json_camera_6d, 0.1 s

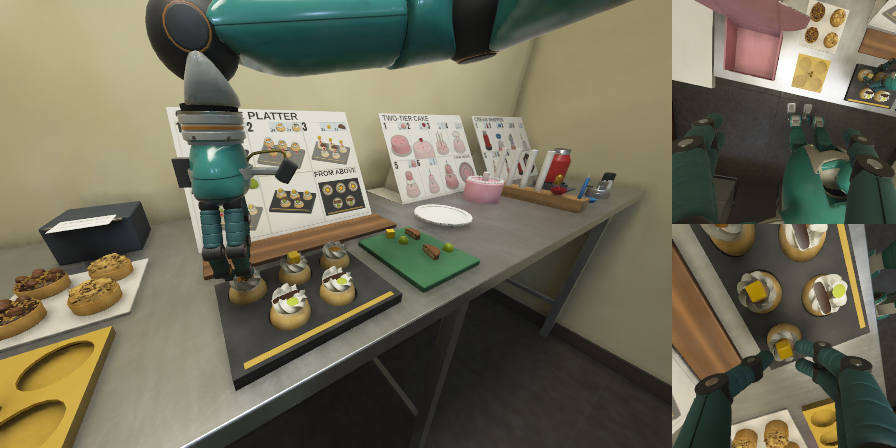R -127 48 299, 0 92 40, 19 39 -90, 24, tips 0 -21 146, 12 20 146, -12 20 146. L -341 -156 -87, 1 91 41, 77 -26 58, 126, tips 0 75 145, 12 -74 147, -12 -74 147. Base. Head -39 24. Camera 234, 0 -91 -41
{"right": {"position": [-0.127, 0.048, 0.299], "rotation": [0.981, -0.076, 0.176, 0.192, 0.393, -0.899], "gripper": 0.024, "thumb": [0.000, -0.021, 0.146], "index": [0.012, 0.020, 0.146], "middle": [-0.012, 0.020, 0.146]}, "left": {"position": [-0.341, -0.156, -0.087], "rotation": [-0.634, -0.309, 0.709, 0.773, -0.263, 0.577], "gripper": 0.126, "thumb": [0.000, 0.075, 0.145], "index": [0.012, -0.074, 0.147], "middle": [-0.012, -0.074, 0.147]}, "base": [0.000, 0.000, 0.000], "head": [-0.687, 0.420]}

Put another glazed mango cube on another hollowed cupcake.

{"right": {"position": [-0.130, 0.033, 0.300], "rotation": [0.981, -0.076, 0.176, 0.192, 0.394, -0.899], "gripper": 0.023, "thumb": [0.000, -0.021, 0.146], "index": [0.012, 0.020, 0.146], "middle": [-0.012, 0.020, 0.146]}, "left": {"position": [-0.341, -0.156, -0.088], "rotation": [-0.634, -0.310, 0.708, 0.773, -0.263, 0.577], "gripper": 0.126, "thumb": [0.000, 0.075, 0.145], "index": [0.012, -0.074, 0.147], "middle": [-0.012, -0.074, 0.147]}, "base": [0.000, 0.000, 0.000], "head": [-0.686, 0.419]}
